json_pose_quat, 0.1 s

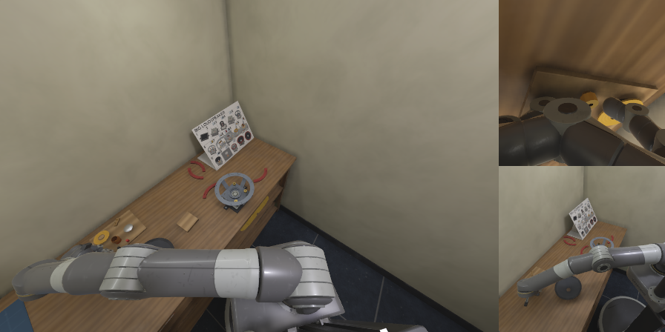R 362 751 29, 52 6 -85, 38 88 29, 21, tips 0 -12 167, 30 -53 60, 0 32 178, -30 -55 58. Base. Camera 16 142 865, 64 -13 -75, -20 -98 0
{"arm": {"position": [0.362, 0.751, 0.029], "rotation": [0.257, 0.230, 0.934, 0.093], "gripper": 0.021, "thumb": [0.000, -0.012, 0.167], "index": [0.030, -0.053, 0.060], "middle": [0.000, 0.032, 0.178], "ring": [-0.030, -0.055, 0.058]}, "base": [0.000, 0.000, 0.000]}

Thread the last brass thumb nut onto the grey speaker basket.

{"arm": {"position": [0.362, 0.752, 0.025], "rotation": [0.257, 0.229, 0.934, 0.095], "thumb": [0.000, -0.012, 0.166], "index": [0.030, -0.053, 0.059], "ring": [-0.030, -0.054, 0.057]}}
